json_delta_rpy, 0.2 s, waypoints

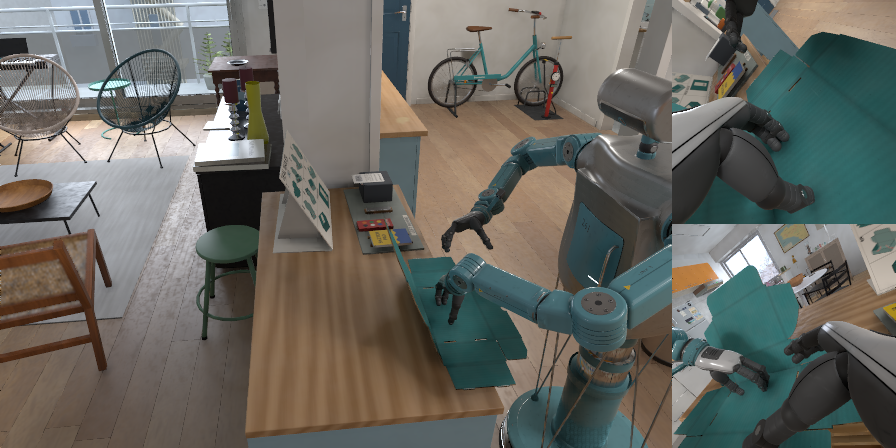R 405 -150 961, 12 95 -29, 99 -12 0, 96, tips 15 -12 123, 21 106 124, 4 106 125. L 510 21 877, 9 0 -100, -1 100 0, 59, tips 15 -10 124, 21 -86 125, 4 -83 125. Base. Camera 876 1012 1737, -7 -86 -50, -100 9 -2

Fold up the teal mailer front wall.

{"right": {"position": {"x": -20.5, "y": -6.3, "z": -17.0}, "rotation": {"roll": 3.5, "pitch": -0.3, "yaw": 0.0}, "thumb": {"thumb_x": 0.8, "thumb_y": -0.3, "thumb_z": -0.4}, "index": {"index_x": -0.1, "index_y": -0.9, "index_z": 0.1}, "middle": {"middle_x": 0.0, "middle_y": -0.1, "middle_z": 0.1}}, "left": {"position": {"x": 0.7, "y": 3.7, "z": -12.9}, "rotation": {"roll": 1.1, "pitch": 0.0, "yaw": 0.0}, "grip": 0.60, "thumb": {"thumb_x": 0.0, "thumb_y": -1.0, "thumb_z": 0.0}, "index": {"index_x": 0.0, "index_y": 3.0, "index_z": 0.0}, "middle": {"middle_x": -0.2, "middle_y": -1.6, "middle_z": 0.0}}, "base": {"forward": 0.0, "left": 0.3, "turn_left": 0.0}}
